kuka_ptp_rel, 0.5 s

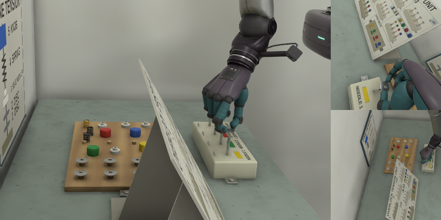R joints -10 54 -3 137 -37 -47 -8, 336 120 80, 0 0 -100, 64 77 0, 11, tips 18 28 107, 18 64 108, 6 45 63, -10 42 57, -22 42 51. Torso joints 841. Base. Camera 511 1062 423, -4 -95 -30, -100 3 5

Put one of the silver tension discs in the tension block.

PTP_REL {A1 -0.21, A2 0.52, A3 -0.06, A4 0.00, A5 0.39, A6 -0.48, A7 -0.31}
GRIP(0.0)
